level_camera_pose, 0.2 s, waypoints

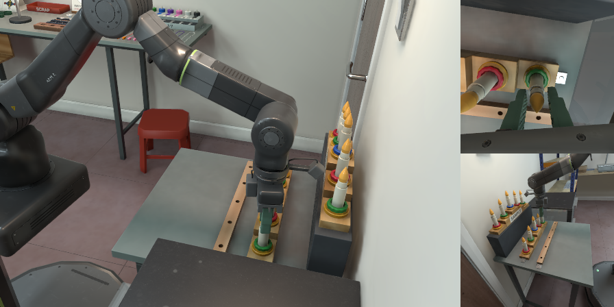R 94 582 637, 0 100 0, -2 0 -100, 26. Base. Camera 680, 2 54 84, 100 -4 0
R523645409500600500498500400026 B500500500

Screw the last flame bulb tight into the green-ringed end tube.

R524645409500600500533500406026
